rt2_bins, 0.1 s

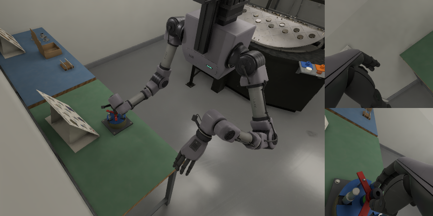R 405 -398 143, -2 -1 -100, -44 -90 2, 25, tips 15 25 124, 22 65 126, 5 66 126, -12 42 56, -28 40 51. L 440 270 409, 0 0 -100, -100 0 0, 96, tips 15 12 123, 26 -105 124, 5 -106 125, -16 -106 122, -40 -102 103. Base. Camera 845 500 1193, -49 -48 -72, -74 67 5

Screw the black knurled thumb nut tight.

0 128 128 128 129 127 171 174 128 128 128 128 128 128 128 128 128 128 128 128 128 128 128 128 128 128 128 128 128 0 128 128 128 128 128 128 128 128 128 128 128 128 128 128 128 128 128 128
